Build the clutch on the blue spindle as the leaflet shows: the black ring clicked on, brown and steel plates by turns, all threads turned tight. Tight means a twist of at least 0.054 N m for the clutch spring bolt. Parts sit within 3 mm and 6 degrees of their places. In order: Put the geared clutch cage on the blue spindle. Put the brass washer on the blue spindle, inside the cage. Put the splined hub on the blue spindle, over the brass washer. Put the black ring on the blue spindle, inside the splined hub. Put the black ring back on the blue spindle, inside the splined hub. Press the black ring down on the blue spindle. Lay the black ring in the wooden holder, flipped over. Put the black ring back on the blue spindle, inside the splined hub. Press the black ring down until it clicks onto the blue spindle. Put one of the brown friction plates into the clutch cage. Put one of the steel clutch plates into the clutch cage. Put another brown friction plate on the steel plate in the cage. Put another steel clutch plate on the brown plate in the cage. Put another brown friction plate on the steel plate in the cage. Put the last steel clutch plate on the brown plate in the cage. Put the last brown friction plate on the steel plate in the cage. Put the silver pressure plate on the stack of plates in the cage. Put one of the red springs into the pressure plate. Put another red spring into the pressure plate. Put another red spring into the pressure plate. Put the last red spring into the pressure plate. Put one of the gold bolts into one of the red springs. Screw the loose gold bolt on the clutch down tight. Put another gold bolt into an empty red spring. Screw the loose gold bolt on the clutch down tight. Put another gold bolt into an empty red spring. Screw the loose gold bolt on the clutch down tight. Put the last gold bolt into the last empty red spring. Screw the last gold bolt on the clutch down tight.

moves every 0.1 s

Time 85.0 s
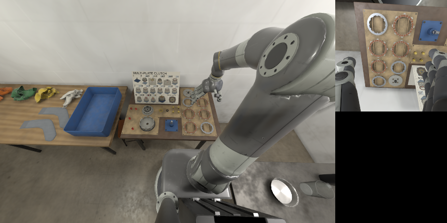C556 R569644373500600500400500503152t500408676i530590678m500590678r470590678e557523290

Rt500501500i500499500m500499500r500499500
R496498499t500509500i500491500m500491500r500491500
R489495498500498500500t500512500i500488500m500488500r500488500
R475495497500496500500t500505501i500499500m500499500r500499500
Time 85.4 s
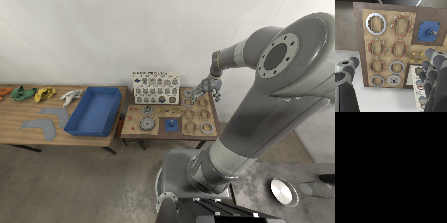C556 R565643372500600500400500501140t500417677i530580679m500580679r470580679e556523289

R459498496500495500500t500517504i500493502m500493502r500493502
R446500495500493500500t500501499i500497499m500497499r500497499
R439500494500490500500i500498499m500498499r500498499
R436502492500487500500t500496498i500503499m500503499r500503499
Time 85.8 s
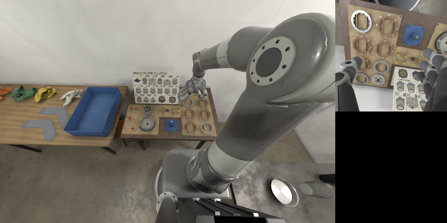C556 R541643370501600500401501488135t500421677i530578678m500578678r470578678e550521287

R435506492500486501500t500513501i500494501m500494501r500494501
R434516493500484501500t500500499i500500499m500500499r500500499
R435528493500482501500t500509502i500494501m500494501r500494501
R435539493500481501500t500493498i500503499m500503499r500503499
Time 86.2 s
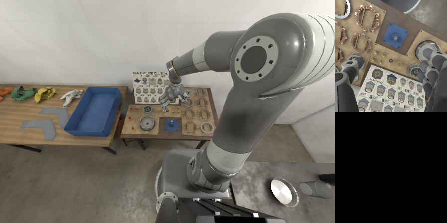C556 R512652367501600500407501463126t500426678i530576679m500576679r470576679e547523293

R435546493500482501500
R434549493500484501500t500494498
R435549493500486501500
R436549493501488501500
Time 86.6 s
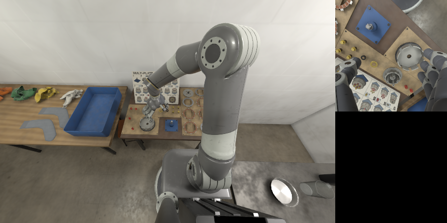C556 R483673363501600499418500442135t500420676i530578678m500578678r470578678e538533315

R439550494501490501500
R449548495501493501500
R462544496501495501500
R478533498501497501500
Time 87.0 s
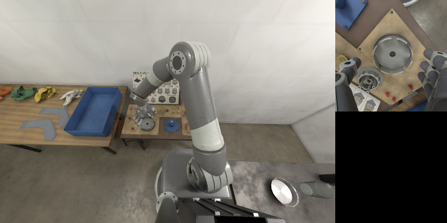C556 R462693361501600499425500434135t500420676i530578678m500578678r470578678e521548330

R491521500
R499511501
R501504501
R501501501500499501500
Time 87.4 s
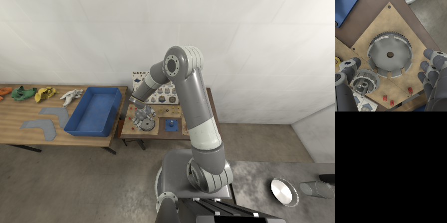C556 R461698361500600500425500434135t500420676i530578678m500578678r470578678e517553332

hold
hold
R501503500
R501507500
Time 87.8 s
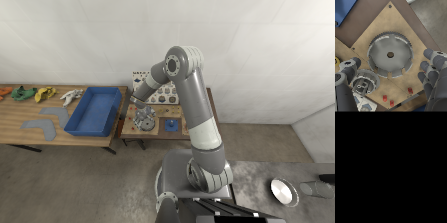C556 R461699361500600500425500433135t500420676i530578678m500578678r470578678e517553333

R501512501
R500515501
R500515500
R501513500
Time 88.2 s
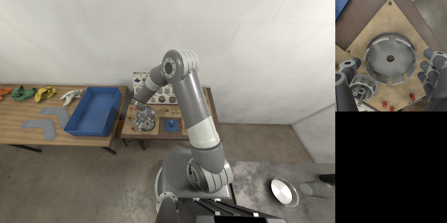C556 R461705361500600500425500433135t500420676i530578678m500578678r470578678e515557335

R501508500
R500504500
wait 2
Rt500501500i500499500m500499500r500499500
Rt500507500i500495500m500495500r500495500
hold
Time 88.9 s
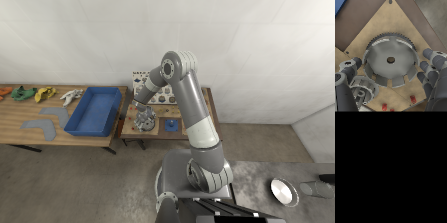C556 R461707361500600500425500433129t500423676i530575678m500575678r470575678e514558336

Rt500504500i500495500m500495500r500495500
Ri500495500m500495500r500495500
Rt500501500i500495500m500495500r500495500
Rt500502500i500495500m500495500r500495500
Rt500503500i500495500m500495500r500495500
Rt500503500i500495500m500495500r500495500
Rt500504500i500494500m500494500r500494500
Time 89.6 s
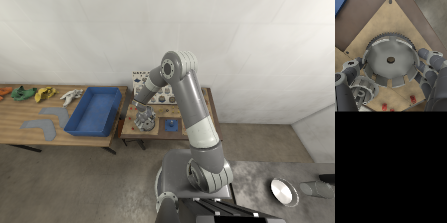C556 R461707361500600500425500433115t500428676i530565678m500566678r470565678e514558336

Rt500504500i500494500m500499500r500494500
Rt500504500i500494500r500494500
Rt500499500i500494500r500494500
Rt500503500i500498500m500497500r500498500
Rt500510501i500496501m500493501r500496501
Rt500517501i500494501m500491501r500493501
Rt500517501i500492501r500492501
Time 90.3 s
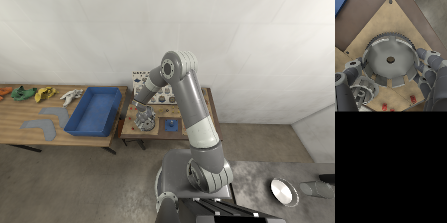C556 R461707361500600500425500433109t500432676i530560678m500564678r470561678e514558336

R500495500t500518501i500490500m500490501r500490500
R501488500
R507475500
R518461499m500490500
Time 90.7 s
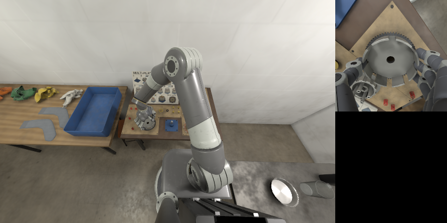C556 R464700361500600500426500433108t500432676i530560678m500563678r470560678e517554334

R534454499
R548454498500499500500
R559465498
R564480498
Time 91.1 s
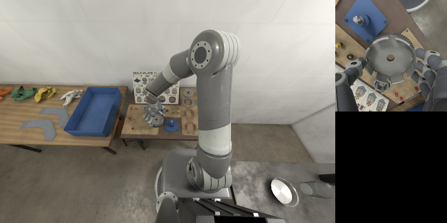C556 R485683361499600501426500432099t500437677i530556678m500560678r470556678e534539323

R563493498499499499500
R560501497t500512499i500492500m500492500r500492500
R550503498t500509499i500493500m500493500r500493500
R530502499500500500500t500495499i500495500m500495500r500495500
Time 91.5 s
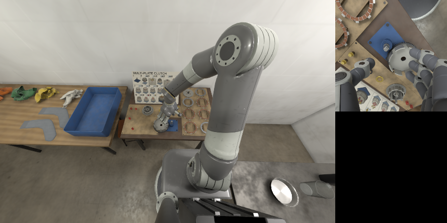C556 R509683360499600500427500432074t500452676i530546678m500550678r470547678e547534316

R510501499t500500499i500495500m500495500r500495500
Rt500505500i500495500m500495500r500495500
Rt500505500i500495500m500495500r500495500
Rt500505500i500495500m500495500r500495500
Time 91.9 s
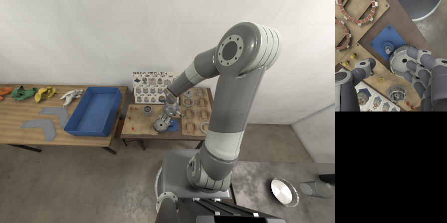C556 R510683359500600500427500431068t500454676i530541678m500545678r470542678e549534316

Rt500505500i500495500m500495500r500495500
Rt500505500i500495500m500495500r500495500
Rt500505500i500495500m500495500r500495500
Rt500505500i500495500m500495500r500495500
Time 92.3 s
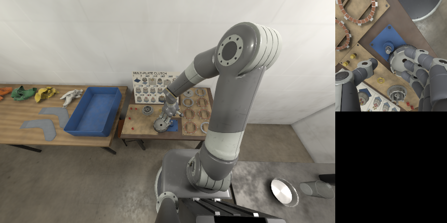C556 R510683359500600500427500431057t500458676i530536678m500539678r470536678e549534316

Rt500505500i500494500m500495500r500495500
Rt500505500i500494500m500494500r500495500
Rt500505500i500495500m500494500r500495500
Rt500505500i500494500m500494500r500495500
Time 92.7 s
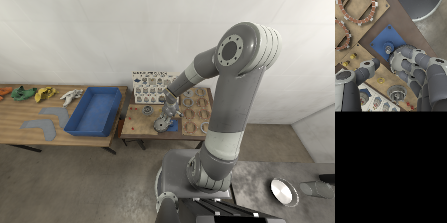C556 R510683359500600500427500432045t500464676i530529678m500532678r470530678e549534316

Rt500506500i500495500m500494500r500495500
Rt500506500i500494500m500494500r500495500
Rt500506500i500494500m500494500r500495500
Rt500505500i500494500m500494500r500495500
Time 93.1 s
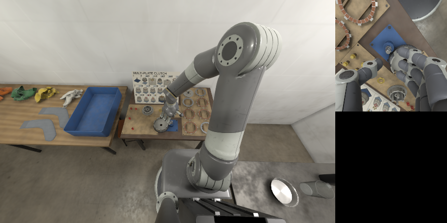C556 R510683359500600500427500432032t500470676i530522678m500525678r470524678e549534316

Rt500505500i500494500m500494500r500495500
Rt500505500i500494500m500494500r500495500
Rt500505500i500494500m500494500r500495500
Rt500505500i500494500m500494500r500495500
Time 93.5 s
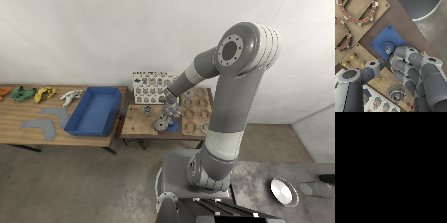C556 R510683359500600500427500432019t500476676i530515678m500518678r470518678e549534316

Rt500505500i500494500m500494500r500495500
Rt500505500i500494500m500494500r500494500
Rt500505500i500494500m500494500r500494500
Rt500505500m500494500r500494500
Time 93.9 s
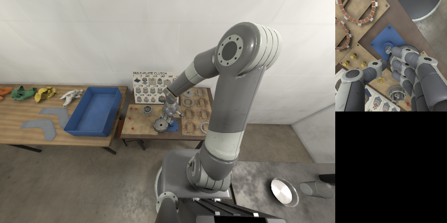C556 R510683359500600500427500432007t500481676i530508679m500512679r470512678e549534316

Rt500505500m500494500r500494500
R500499500t500497500i500511500m500508500r500508500
R499496500t500487500i500520500m500518500r500518500
R496495500t500478500i500524500m500525500r500521500
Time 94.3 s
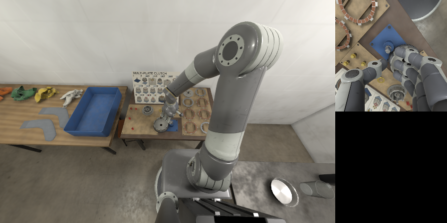C556 R510682359500600500427500432020t500477676i530520678m500520679r470520678e549533315

R493497499t500474500i500524500m500527500r500524500
R490499499500499500500t500472500i500527500m500527500r500527500
R487500500t500471499i500530499m500529499r500531499
R484500500500499500500t500471499i500531499m500529499r500531499
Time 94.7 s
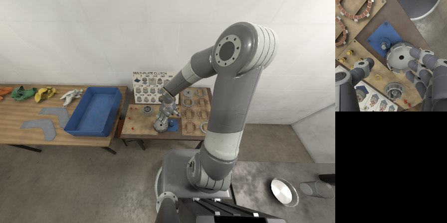C556 R505681359500600500428500431085t500445676i530553679m500553679r470553679e547534316

R481500499500498500500t500471499i500529499m500528499r500529499
R480500498t500479500i500520500m500520500r500520500
R480500498500499500500t500487500
R482504499500499500500m500504500
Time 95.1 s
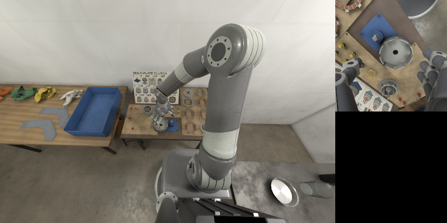C556 R496682359500600500429500429133t500421676i530577678m500578678r470577678e543535318

R485512499500499500500
R488521500
R491529500500499500500
R494532499
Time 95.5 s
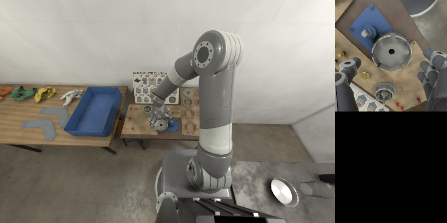C556 R491692358500600500430500428135t500420676i530578678m500578678r470578678e537540325

R498524499
R500514500
R501506500
hold
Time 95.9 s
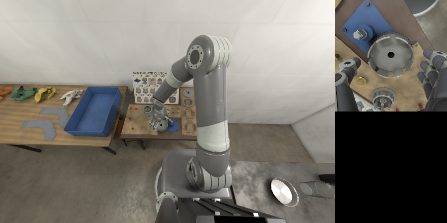C556 R491698358500600500430500428135t500420676i530578678m500578678r470578678e534545329

hold
hold
hold
R500505500500499500500
R499510500
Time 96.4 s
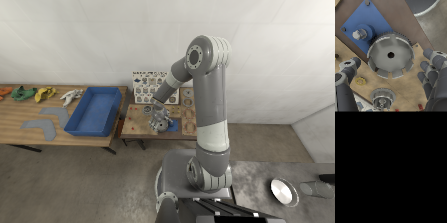C556 R491699358500600500431500428135t500420676i530578678m500578678r470578678e533545330

R499514500
R500516500
R500514500
R501511500
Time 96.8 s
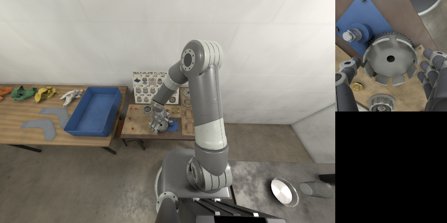C556 R491706358500600500431500428135t500420676i530578678m500578678r470578678e530549333

R501506499
R500502499
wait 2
Rt500505500i500497500m500497500r500497500
Rt500506500i500496500m500496500r500496500
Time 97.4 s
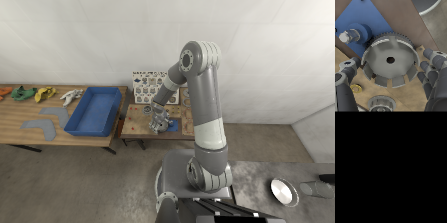C556 R491707358500600500431500428131t500422676i530576678m500576678r470576678e529550334

Ri500496500m500496500r500496500
Ri500496500m500496500r500496500
Ri500496500m500496500r500496500
Rt500501500i500496500m500496500r500496500
Rt500502500i500496500m500496500r500496500
Rt500503500i500496500m500496500r500495500
Rt500503500i500496500m500496500r500495500
Rt500503500i500495500m500496500r500495500
Rt500503500i500495500m500496500r500495500
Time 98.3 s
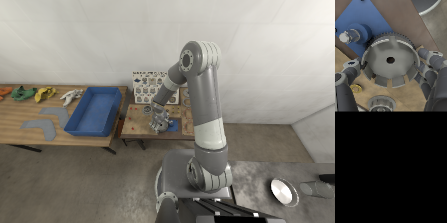C556 R491707358500600500431500428114t500429676i530564678m500566678r470564678e529550334

Rt500504500i500495500m500495500r500495500
Rt500504500i500495500m500501500r500495500
Rt500499500i500495500m500501500r500495500
Ri500499500r500501500
Rt500507500i500498500m500496500r500497500
Rt500514500i500495500m500493500r500495500
Rt500518500i500493500m500491500r500492500
R500498500i500492501m500491501r500491501
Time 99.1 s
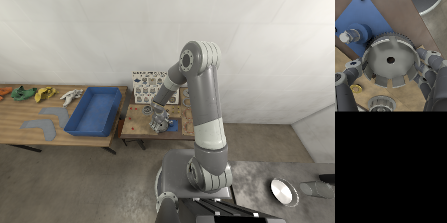C556 R491707358500600500431500428109t500432676i530561678m500565678r470561678e529550334

R500492500t500517500i500490500m500489500r500489500
R500483500
R500469500r500490500
R503456500
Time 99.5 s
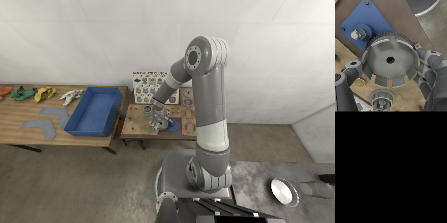C556 R491697358500600500431500428109t500432676i530560678m500564678r470560678e533546330

R511453501
R522459501500501500500
R536473502500503500500
R544486503499503500500
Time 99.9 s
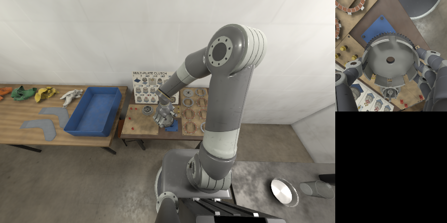C556 R503683359500600500429500430109t500432676i530560678m500564678r470560678e544535318

R539496502499503500500
R528502502
R514507501500501500500
R505509500
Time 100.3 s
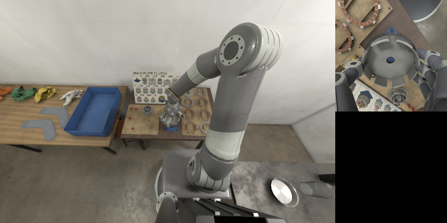C556 R513685359499600500427499431109t500432676i530560678m500564678r470560678e550534317

hold
R499500499
hold
hold
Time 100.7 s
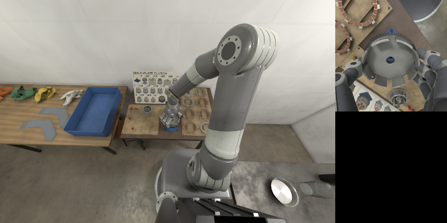C556 R513686359500600500427500431109t500432676i530560678m500564678r470560678e550535318

R501504501501499500500
R501509500
R500512499
R499512500
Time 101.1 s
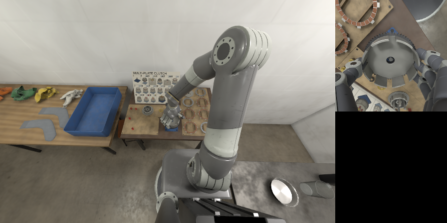C556 R513691359500600500428500431109t500432676i530560678m500564678r470560678e549537321

R500510500
R501510500
R501508500
R501506500
